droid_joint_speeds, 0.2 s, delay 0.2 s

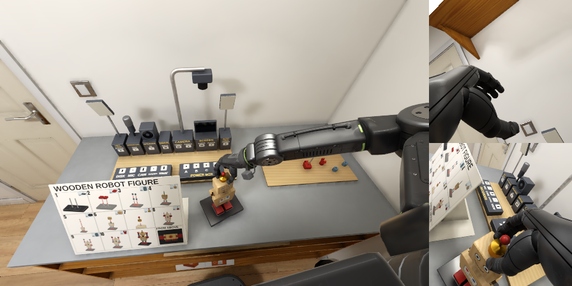R joints 91 57 -119 122 59 -28 46, 419 -114 1083, -17 19 -97, 78 62 -2, 29, tips 12 19 105, 20 60 105, 5 61 106, -8 36 47, -18 35 43. L joints 142 110 -116 137 47 -39 55, 461 361 1430, 78 -19 -59, -62 -13 -77, 50, tips 13 -8 104, 17 -71 106, 3 -70 105, -11 -71 102, -23 -72 92. Torso joints 931. Base. Head -12 48. Camera 129 -17 1600, 65 -14 -74, -21 -98 0

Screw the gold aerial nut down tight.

[-0.57, -0.24, 0.80, -0.74, 1.49, -1.23, -2.62, 0.64, 0.000, 0.000, 0.000, 0.000, 0.000, 0.000, 0.000, 0.000, 0.000, 0.001, -0.001, 0.016, 0.002, -0.005, 0.009, 0.00, 0.00, -0.01, 0.00, -0.01, 0.00, 0.01, 0.38, 0.000, 0.000, 0.000, 0.000, 0.000, 0.000, 0.000, 0.000, 0.000, 0.000, 0.000, 0.000, 0.000, 0.000, 0.000, 0.000, 0.000, 0.000, 0.00, 0.00, 0.00]
